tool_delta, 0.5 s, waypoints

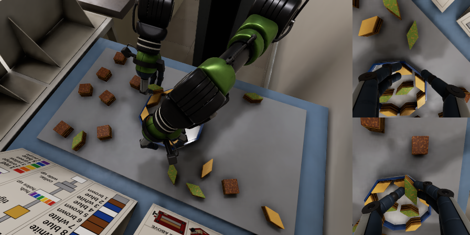R -76 497 357, 0 100 1, 40 -1 92, 19, tips 0 -21 145, 12 13 146, -12 18 146. L -32 501 163, 0 100 1, -97 0 -23, 39, tips 0 28 145, 12 -28 146, -12 -28 146. Base. Camera 587, 0 90 44, 100 0 0

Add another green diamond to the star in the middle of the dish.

R448433505501499489496t500502499i500498499m500498500 L578497516499501469501t500501500i500500500m500500500 B500500500
